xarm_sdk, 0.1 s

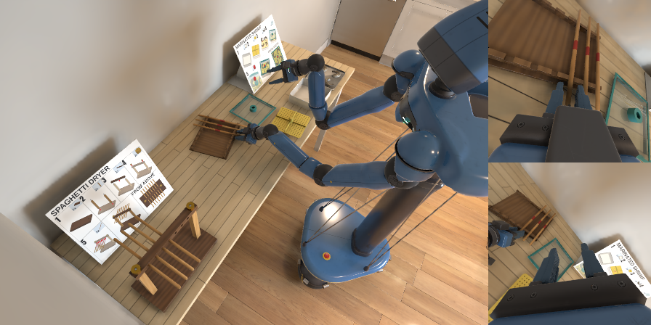R 611 -269 318, 81 -8 -57, 40 -63 66, 44. L 721 -125 28, 74 -26 -62, -4 -94 35, 26. Base. Camera 468 904 1234, 12 -58 -81, -97 -25 4
right.set_servo_cartesian([610.8, -269.3, 318.3, 131.0, -28.9, 61.6])
right.set_gripper_position(396)
left.set_servo_cartesian([721.1, -124.9, 28.0, 151.0, -44.4, 19.0])
left.set_gripper_position(232)
base.move(0.0, 0.0, 0.0)

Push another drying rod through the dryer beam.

right.set_servo_cartesian([610.8, -269.2, 318.3, 131.0, -28.9, 61.6])
left.set_servo_cartesian([721.1, -124.8, 28.2, 151.0, -44.4, 19.1])
left.set_gripper_position(0)
base.move(0.0, -0.1, 0.0)
